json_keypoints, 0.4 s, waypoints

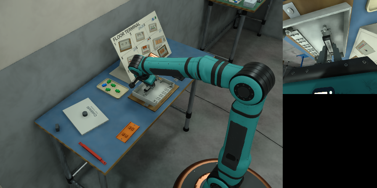R 614 -178 50, -2 -44 -90, 100 -5 0, 19. Camera 47 754 1010, 40 -61 -69, -83 -55 0
{"arm": {"points": [616.7, -125.4, 157.2, 594.9, -177.2, 49.4, 633.6, -179.3, 49.6]}}

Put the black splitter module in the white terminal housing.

{"arm": {"points": [616.5, -126.3, 139.5, 598.8, -178.2, 31.7, 629.8, -179.9, 31.8]}}
